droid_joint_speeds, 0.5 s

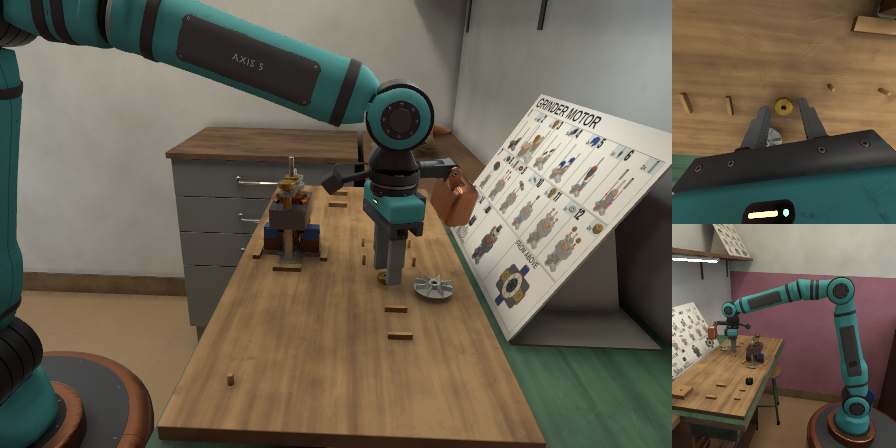R joints -10 10 98 0 72 -20, 736 125 42, 0 0 -100, -50 86 0, 40. Camera 807 -484 357, -22 90 -38, 97 25 2

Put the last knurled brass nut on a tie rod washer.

[0.00, 0.00, 0.01, 0.00, -0.01, 0.00, 0.90]
